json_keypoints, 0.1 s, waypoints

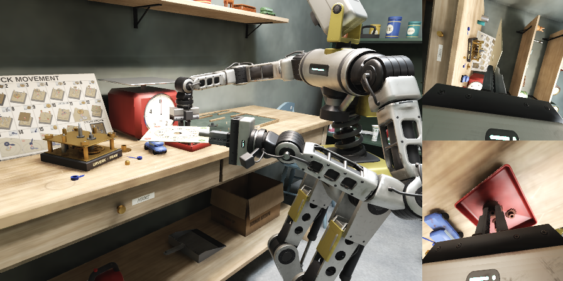R 496 -315 35, 0 0 -100, -93 -37 0, 13. L 486 171 168, 86 -50 0, 0 0 100, 1. Base. Camera 598 914 370, -17 -95 -27, -99 16 3
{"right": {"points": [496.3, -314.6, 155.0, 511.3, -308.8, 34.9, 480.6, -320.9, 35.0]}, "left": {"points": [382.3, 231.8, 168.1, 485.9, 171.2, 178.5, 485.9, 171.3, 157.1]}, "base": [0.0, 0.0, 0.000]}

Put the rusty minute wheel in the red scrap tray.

{"right": {"points": [496.1, -314.6, 141.4, 504.9, -310.8, 21.4, 486.2, -318.4, 21.5]}, "left": {"points": [382.3, 231.8, 168.1, 485.9, 171.3, 177.9, 485.9, 171.3, 157.9]}, "base": [0.3, 0.1, 0.000]}
